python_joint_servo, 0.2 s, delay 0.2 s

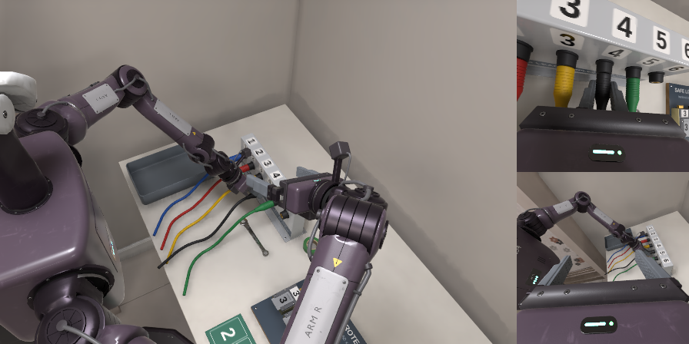R joints 98 54 -72 95 -65 58 -101, 470 -82 1450, -21 88 -44, 94 6 -33, 110. L joints 72 46 -124 77 -3 -11 -52, 600 256 917, 59 -22 -78, 5 -95 31, 23. Torso joints 936. Base. Camera 209 -509 2064, 29 57 -77, 90 -43 2
right.servo_j([1.716, 0.951, -1.249, 1.654, -1.133, 1.021, -1.766])
right.gripper.move(0.110)
left.servo_j([1.248, 0.797, -2.166, 1.344, -0.048, -0.190, -0.912])
left.gripper.move(0.023)
torso.move(0.936)
base.move(0.000, 0.000, 0.000)

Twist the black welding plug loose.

right.servo_j([1.715, 0.953, -1.246, 1.659, -1.131, 1.019, -1.763])
left.servo_j([1.247, 0.796, -2.166, 1.342, -0.048, -0.188, -0.911])
left.gripper.move(0.034)
